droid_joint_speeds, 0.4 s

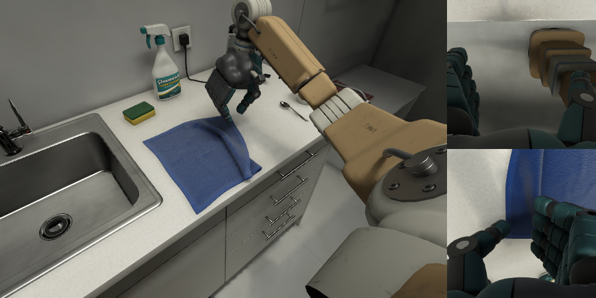R joints 39 52 77 -122 114 112, 564 -479 1009, 7 13 -99, 28 95 14, 35, tips 0 -32 180, 43 29 183, 14 29 183, -14 29 183, -43 29 183. L joints 10 86 144 -85 98 -32, 284 337 1037, 0 0 -100, 0 -100 0, 156, tips 0 97 180, 43 -93 183, 14 -93 183, -14 -93 183, -43 -93 183. Torso joints 529. Camera 86 -53 1433, 56 -46 -68, -63 -77 0

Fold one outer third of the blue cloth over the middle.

[0.44, -0.23, -0.94, -0.59, -0.13, -0.38, 0.77, 0.000, 0.000, 0.000, 0.000, 0.000, 0.000, 0.000, 0.000, 0.000, 0.000, 0.000, 0.000, 0.000, 0.000, 0.000, -0.01, 0.03, 0.01, 0.01, -0.03, 0.00, 0.00, 0.000, 0.000, 0.000, 0.000, 0.000, 0.000, 0.000, 0.000, 0.000, 0.000, 0.000, 0.000, 0.000, 0.000, 0.000, 0.000]
